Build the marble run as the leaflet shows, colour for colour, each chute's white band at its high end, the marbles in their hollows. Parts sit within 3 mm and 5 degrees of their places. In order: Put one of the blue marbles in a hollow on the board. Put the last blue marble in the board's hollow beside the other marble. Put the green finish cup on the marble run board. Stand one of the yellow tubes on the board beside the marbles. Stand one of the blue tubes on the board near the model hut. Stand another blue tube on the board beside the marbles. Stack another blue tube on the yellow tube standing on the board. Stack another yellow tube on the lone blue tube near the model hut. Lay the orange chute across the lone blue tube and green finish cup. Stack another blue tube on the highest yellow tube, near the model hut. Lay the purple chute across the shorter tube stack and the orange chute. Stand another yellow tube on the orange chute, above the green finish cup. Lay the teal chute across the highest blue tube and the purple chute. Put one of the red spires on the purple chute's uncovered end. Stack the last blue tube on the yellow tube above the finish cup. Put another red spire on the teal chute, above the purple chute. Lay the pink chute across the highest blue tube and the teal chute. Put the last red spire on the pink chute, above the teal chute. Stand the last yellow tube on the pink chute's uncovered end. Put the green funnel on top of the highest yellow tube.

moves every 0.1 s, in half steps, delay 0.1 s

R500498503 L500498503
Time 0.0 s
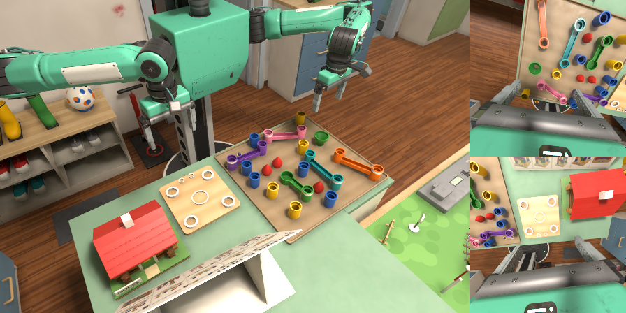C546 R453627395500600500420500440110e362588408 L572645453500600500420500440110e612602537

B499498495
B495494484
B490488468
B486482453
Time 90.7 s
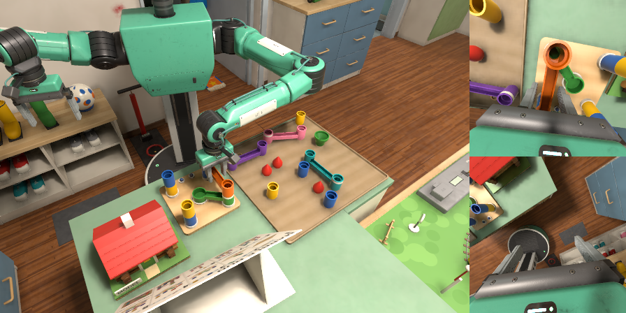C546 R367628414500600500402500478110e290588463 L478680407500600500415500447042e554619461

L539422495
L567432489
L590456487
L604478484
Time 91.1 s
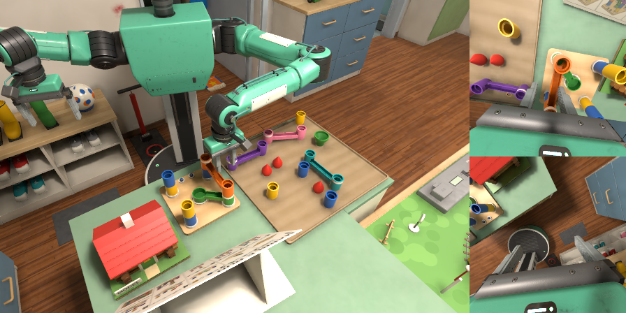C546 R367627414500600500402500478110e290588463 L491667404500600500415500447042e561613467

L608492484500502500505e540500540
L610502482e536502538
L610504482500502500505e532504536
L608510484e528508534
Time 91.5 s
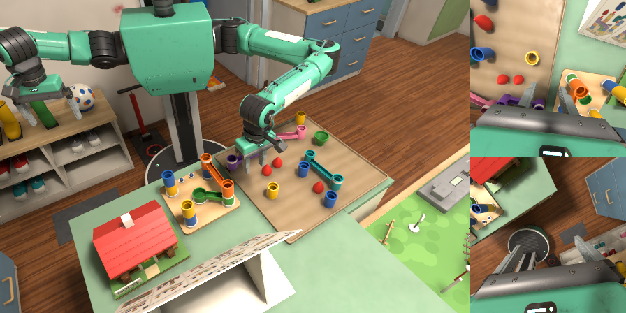C546 R367627414500600500402500478110e290588463 L511667401500600500415500448052e568613474

L608514484500500500504
L608518484
L605518483
L604522484499502498500
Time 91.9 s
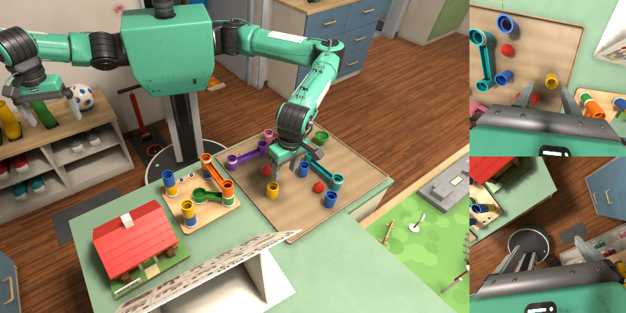C546 R367627414500600500402500478110e290589463 L536671396499600500415500448056e574616482

L605524483e510510513
L605526483e505506506
L604526484
L593528487
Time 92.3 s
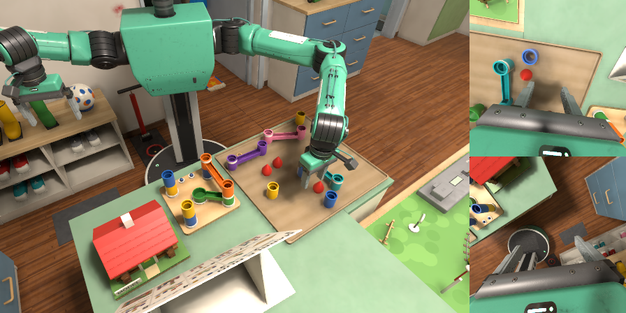C546 R367628414500600500402500478110e290588463 L559677392500600500414500449056e576618484

L576528488
L550526493
L528518497
L510508500
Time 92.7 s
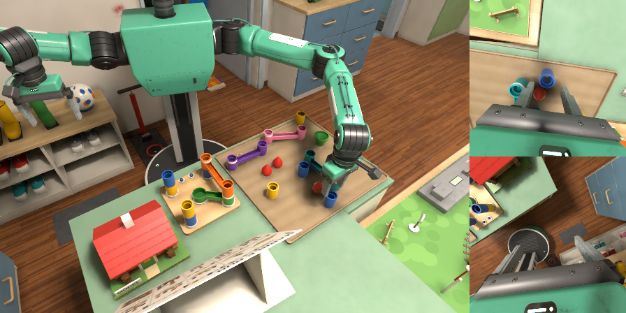C546 R367627414500600500402500478110e290588463 L570682390500600500414500449056e576621484

L501502502
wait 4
L498498501
hold
L498498501
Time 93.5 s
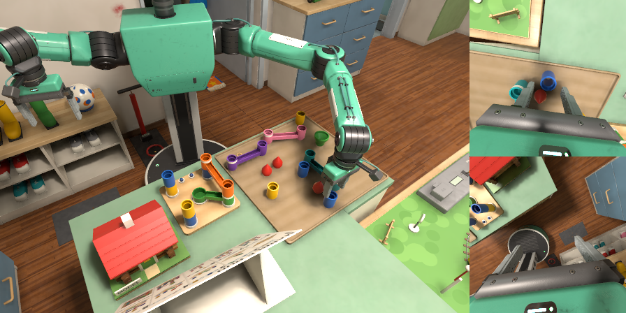C546 R367627414500600500402500478110e290588463 L571683390500600500414500449056e576621483

L498498501
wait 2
L498518501
L498540501
L500558500e492522489
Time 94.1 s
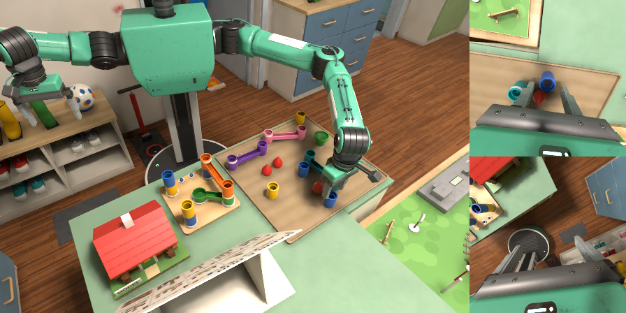C546 R367627414500600500402500478110e290588463 L570687390500600500414500449056e575623483

L500562500e490522487
L500546503
L500524503500502500471
L501506502
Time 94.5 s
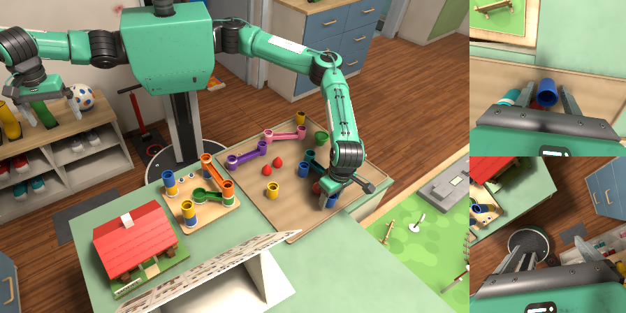C546 R367627414500600500402500478110e290588463 L570697389500600500414500449048e574627482

L500502503
hold
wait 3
L500482503
L496460501
